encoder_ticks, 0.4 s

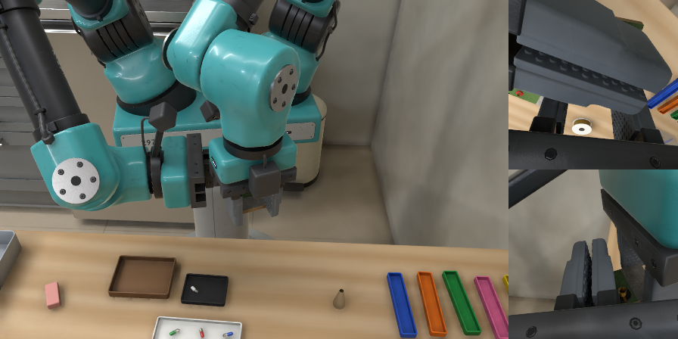R joints -5 41 103 81 71 38, 552 7 189, 0 100 -1, 100 0 1, 4. L joints -29 40 98 -22 54 -123, 603 16 163, 0 0 -100, -24 97 0, 39. Camera 1043 -42 596, -76 10 -64, 13 99 1
1995,2520,3217,2972,2855,2475,4,1724,2502,3168,1801,2659,653,39

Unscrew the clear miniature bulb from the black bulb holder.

1995,2520,3217,2972,2855,2475,19,1729,2497,3175,1799,2656,736,20
